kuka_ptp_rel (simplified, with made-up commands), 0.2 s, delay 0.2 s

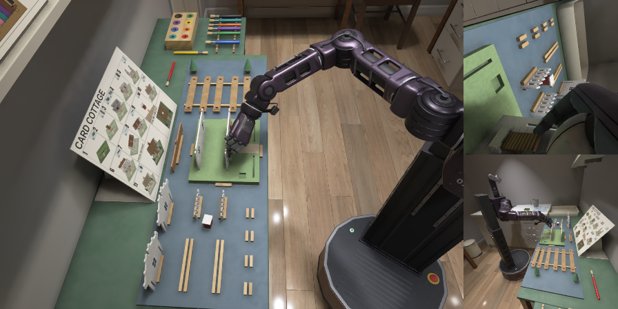R joints 93 122 -103 98 112 -35 -85, 280 -596 101, 31 -50 -81, 83 55 -3, 10, tips 13 23 104, 13 53 105, 6 38 53, -9 34 48, -18 34 44. Torso joints 659. Base. Camera 744 -189 877, -45 -40 -80, -61 79 -5

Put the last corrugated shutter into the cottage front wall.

PTP_REL {A1 0.61, A2 -0.25, A3 -1.26, A4 -0.57, A5 0.47, A6 0.36, A7 -0.78}
GRIP(0.0)
